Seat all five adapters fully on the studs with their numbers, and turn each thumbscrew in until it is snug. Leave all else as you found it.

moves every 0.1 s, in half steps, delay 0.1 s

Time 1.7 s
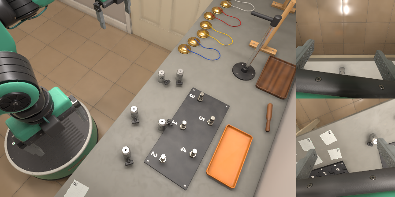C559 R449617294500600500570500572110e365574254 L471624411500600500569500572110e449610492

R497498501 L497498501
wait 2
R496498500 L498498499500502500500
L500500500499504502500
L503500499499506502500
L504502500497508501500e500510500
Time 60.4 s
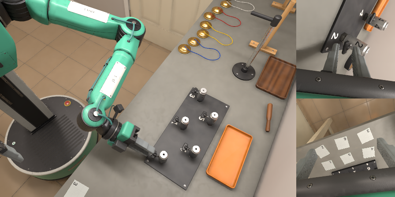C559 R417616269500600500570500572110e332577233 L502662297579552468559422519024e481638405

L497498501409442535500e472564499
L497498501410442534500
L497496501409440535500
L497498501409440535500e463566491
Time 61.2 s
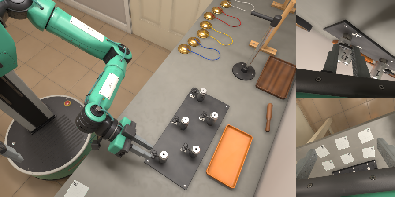C559 R417616269500600500570500572110e332577233 L502662297579552468497556583024e463668401

L498496499409440535500
L497498501414442536500e430558465
L497498501427452530500
L499498502445462520500
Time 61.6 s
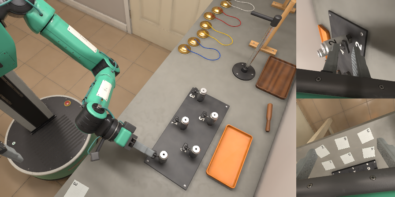C559 R417616269500600500570500572110e332576233 L502662297579553468458584534024e448681394

L499498502468478510500
hold
hold
hold
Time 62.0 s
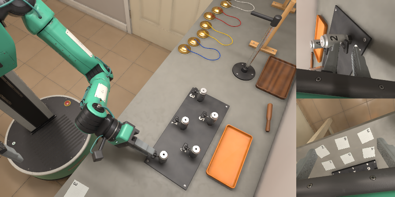C559 R417616269500600500570500572110e332577233 L502662297579552468451586517024e444683392

hold
L497498501
hold
L497496501
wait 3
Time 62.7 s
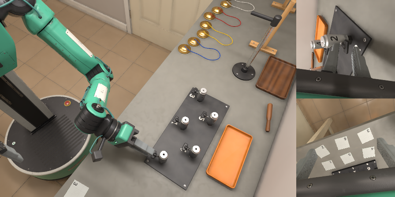C559 R417616269500600500570500572110e332577233 L501662297579552468451586518024e444683392

L504504498e507496500
L510508495500500500493
L512508496
L509506496503502499500
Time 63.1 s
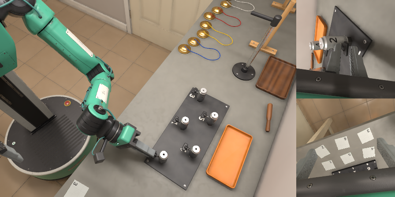C559 R417616269500600500570500572110e332577233 L504664296579552468451585518017e445683392

L504502498519512493500
L503500499538524484500
L502498501560540476500e557460526
L499498502576552470500
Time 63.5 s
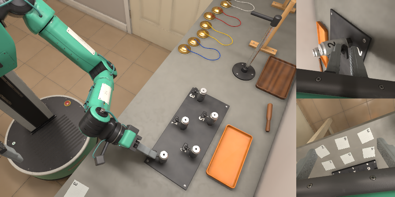C559 R417616269501600500570500572110e332577233 L504664295579552468467580549017e452678395

L501498503583556465500e569438529
L502498501586556464500
L502496501588556465500
L501498503587558467500e553432517
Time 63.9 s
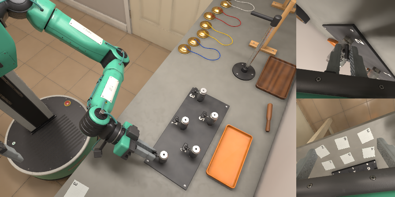C559 R417616269500600500570500572110e332577233 L504664295580551469516533593017e466664401

L501498503587558467500
L498498503585556466500
L498498503585556466500e536436506
L499498502587556467500
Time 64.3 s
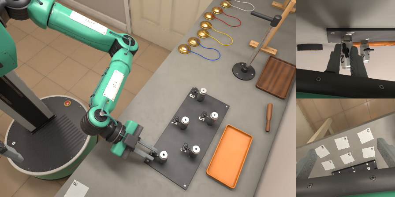C559 R417616269500600500570500572110e332577233 L505664296580551468554463576017e476650404

L499498502587556467500
L497498501585556466500e525438497
L498498499585556466500
L500500500587556467500
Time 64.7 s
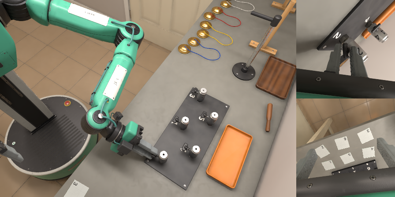C559 R417616269500600500570500572110e332577233 L505664296580551468556418508017e482636404

L499500502587556467500
L499500502587556467500e515440491
L500500500585556466500
L500502500585558466500
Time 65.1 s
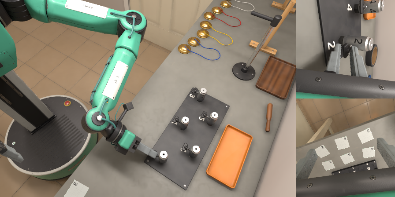C559 R417616269500600500570500572110e332577233 L505664296580551468521427435017e485623403

L499502502587556467500
L497500501587556467500e506440480
L497500501587556467500
L497496501585556466500
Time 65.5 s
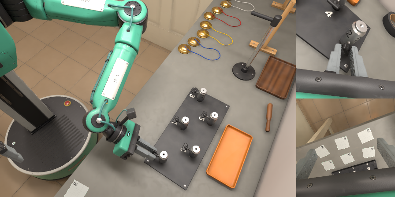C559 R417616269500600500570500572110e332577233 L505665296579552468472485405017e486610399

L497496501585556466500
L500496500585556466500e495438473
L500498500587558467500
L497498501582554467500
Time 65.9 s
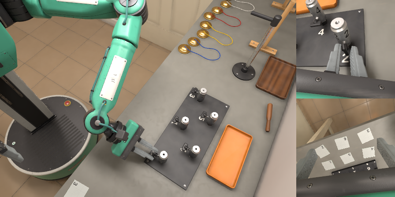C559 R417616269500600500570500572110e332577233 L505664296579552468441552438017e485597395

L497498501563540475500
L498498499539526487500
L498500499519514493500
hold
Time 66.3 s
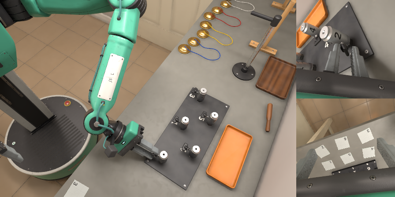C559 R417616269500600500570500572110e332577233 L505664296580552468440575473020e484590392

hold
hold
L485488509480488509510
L473478521458474518504
L480470535437462525500
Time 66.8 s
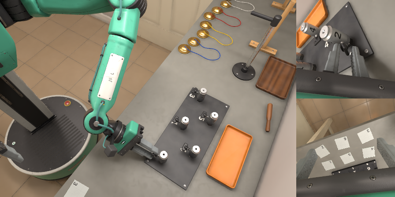C559 R417617269500600500570500572110e332577233 L503663297579552468439569461030e485592395

L500474545424456530500e514538572
L525486544421454536500e509544579
Re502502501 L544494535420454537500e505548574
Re502496501 L554500520420454537500e501550562
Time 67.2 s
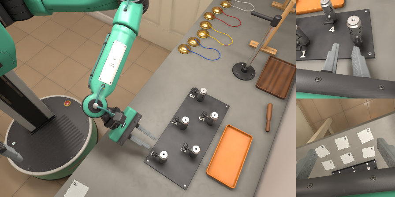C559 R417617270500600500570500572110e332577233 L505659306577552464449517416024e487602412

L557502510422456538500e498548548
L552510500423456539500e497550531
L549506493422454541500e497542517
L541506488424454542500
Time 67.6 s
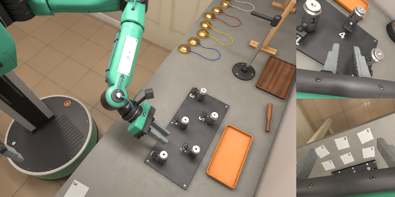C559 R417616270500600500570500572110e332576233 L518661307575552459485452413024e487612421

L535504486427454541500
L525504487437460536500
L515502491451470529500
L508500495472482515500
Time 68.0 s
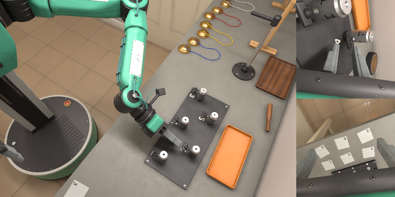C559 R417616269500600500570500572110e332576233 L525662304573552455529418450024e486620421

hold
hold
hold
L506498494
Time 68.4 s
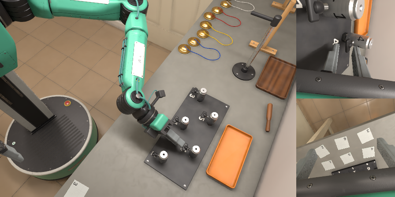C559 R417616269500600500570500572110e332576233 L526662304573552455535416459024e485621421

L514500490500500500493
L515504488
L513506491504504498500
L507504497516512489500
